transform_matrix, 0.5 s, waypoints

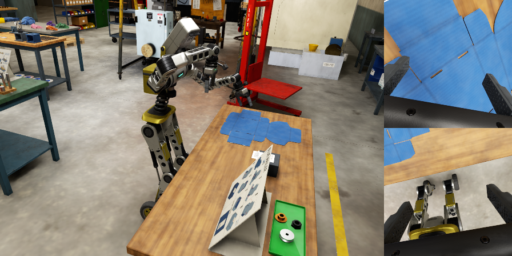R 363 -175 355, 0 0 -100, 0 -100 0, 110. L 517 286 100, 47 0 -88, 68 -64 36, 110. Base. Camera 766 -1634 887, -29 84 -47, 94 34 4
right matrix: 1.000 -0.001 -0.001 0.363 -0.001 -1.000 0.002 -0.175 -0.001 -0.002 -1.000 0.355; gripper: 0.110
left matrix: 0.563 0.681 0.468 0.517 0.770 -0.638 0.001 0.286 0.299 0.360 -0.884 0.100; gripper: 0.110
base: 0.000 0.000 0.000

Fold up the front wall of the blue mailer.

right matrix: 0.839 -0.516 0.171 0.448 -0.520 -0.854 -0.024 -0.140 0.159 -0.069 -0.985 0.325
left matrix: 0.564 0.680 0.469 0.517 0.770 -0.639 0.001 0.286 0.300 0.360 -0.883 0.100
